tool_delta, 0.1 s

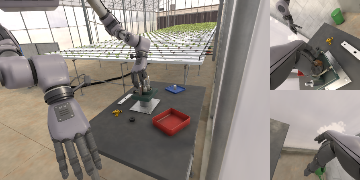R -148 279 269, 0 100 0, 56 0 -83, 96, tips 15 -12 123, 26 105 124, 5 106 125, -16 106 122, -40 102 103. L 5 291 711, 19 98 -10, 48 0 88, 31, tips 15 -24 124, 23 -70 125, 5 -70 125, -11 -40 66, -27 -38 59. Camera 412, -3 41 91, 100 8 0

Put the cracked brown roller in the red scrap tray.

R500500500 L501500505500500500500t500499500i500500500m500500500r500500500l500500500
